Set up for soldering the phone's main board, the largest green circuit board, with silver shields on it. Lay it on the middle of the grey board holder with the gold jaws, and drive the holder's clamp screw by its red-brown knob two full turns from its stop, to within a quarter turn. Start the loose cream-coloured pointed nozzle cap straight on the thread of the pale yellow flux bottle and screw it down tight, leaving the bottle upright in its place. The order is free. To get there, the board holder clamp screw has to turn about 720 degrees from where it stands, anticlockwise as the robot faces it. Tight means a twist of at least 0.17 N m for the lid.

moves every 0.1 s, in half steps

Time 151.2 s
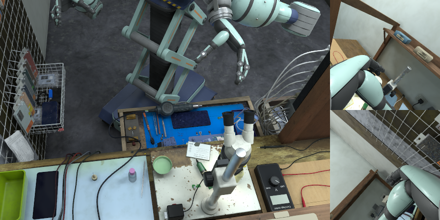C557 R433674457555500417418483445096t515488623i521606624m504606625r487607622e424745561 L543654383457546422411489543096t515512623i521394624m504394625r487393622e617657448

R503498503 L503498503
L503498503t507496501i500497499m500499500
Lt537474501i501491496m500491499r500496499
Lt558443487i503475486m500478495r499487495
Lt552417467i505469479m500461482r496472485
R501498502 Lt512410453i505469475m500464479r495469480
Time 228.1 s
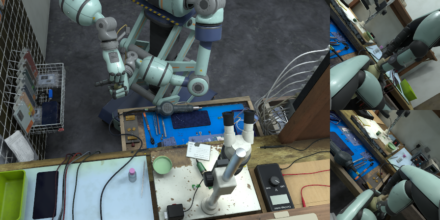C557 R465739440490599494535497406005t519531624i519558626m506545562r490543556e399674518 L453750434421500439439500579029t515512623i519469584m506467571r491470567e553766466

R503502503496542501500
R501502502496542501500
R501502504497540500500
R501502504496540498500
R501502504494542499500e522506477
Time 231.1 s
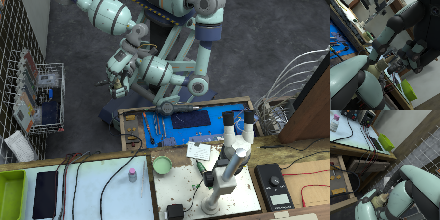C557 R465739441486599497432488428024t516520624i516573626m506544570r490541563e419678500 L453750434421500439439500579029t515512623i519469584m506467571r491470567e553766466

Rt499501500r500499504
Rm500500503
hold
R501498502500500497500
R501498502502500493500
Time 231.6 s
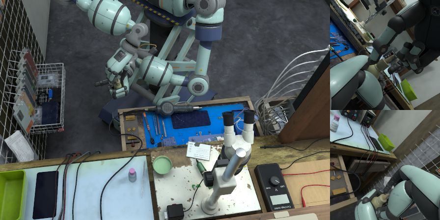C557 R465739441488599497432490428023t515520624i515573625m506544574r490540566e419678500 L453750434421500439439500579029t515512623i519469584m506467571r491470567e553766466

R501498502502492493500
R501498502503482495500e474502516
R501498502505458496500
R501498502507436499500
R500498500508416501500e437500549
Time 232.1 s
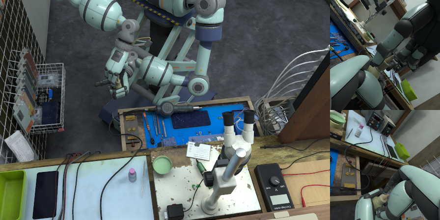C557 R465739441491600499462496408023t515520624i515573625m506544574r490540566e411677505 L453750434421500439439500579029t515512623i519469584m506467571r491470567e553766466

R500498500508404501500
R501498502507406499500e445506550
R503498500507416499500e464494538
R503498500507424499500
R504498499504428499500
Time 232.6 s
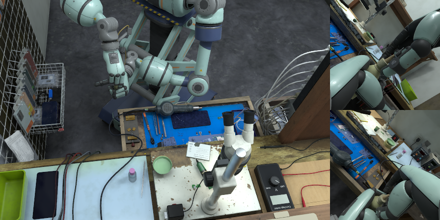C557 R465739440491600499539502408023t515520624i515573625m506544574r490540566e400674516 L453750434421500439439500579029t515512623i519469584m506467571r491470567e553766466

R503498500504432499500
R501498502506436501500
R504500502506436501500
R506500501506434501500e506574482
R507500502506434501500e516590472
